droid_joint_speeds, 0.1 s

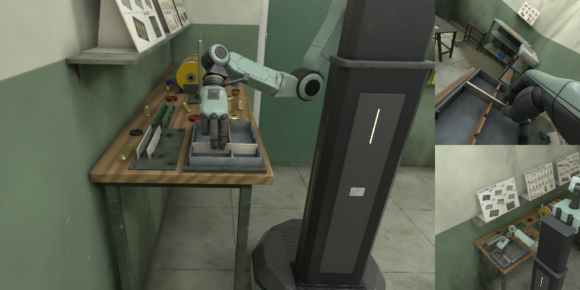R joints -108 20 93 38 -96 -60, -214 460 45, -7 -1 -100, -100 3 7, 0, tips 19 47 149, 31 64 150, 7 65 149, -13 52 67. Torso joints 676. Base. Camera -996 458 407, 90 1 -43, 2 -100 2

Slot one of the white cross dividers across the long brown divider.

[0.01, -0.01, -0.08, 0.00, 0.06, -0.06, 1.00, 0.000, 0.000, 0.000, 0.000, 0.000, 0.000, 0.000, 0.000, 0.000, 0.000, 0.000, 0.000, 0.000, 0.000, 0.000, 0.00]
